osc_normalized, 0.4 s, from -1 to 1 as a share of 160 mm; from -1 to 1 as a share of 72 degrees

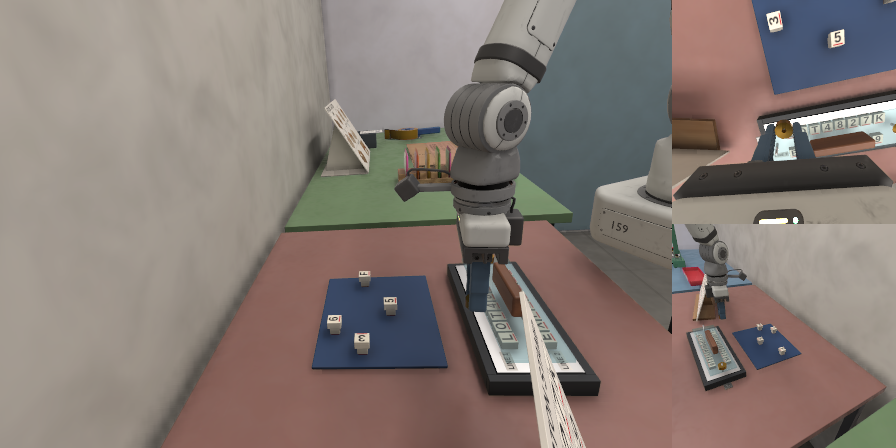R 511 29 109, 1 0 -100, -51 -86 0, 24. Base. Camera 801 394 397, -27 -89 -37, -94 32 -9

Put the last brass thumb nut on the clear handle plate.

[-0.263, 0.290, -0.083, -0.001, 0.000, 0.312, 1.00, 0.000, 0.000, 0.000]
